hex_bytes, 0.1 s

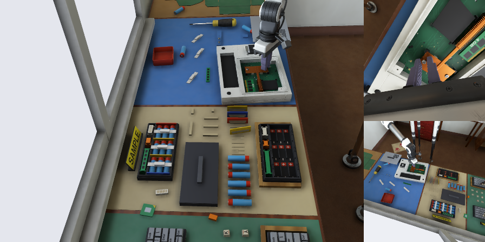R 252 875 1186, -1 100 0, -65 0 -76, 13. Base. Camera 1679, -5 69 72, 100 8 0

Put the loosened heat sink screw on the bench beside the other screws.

8048067FD817803AC3E12800800800
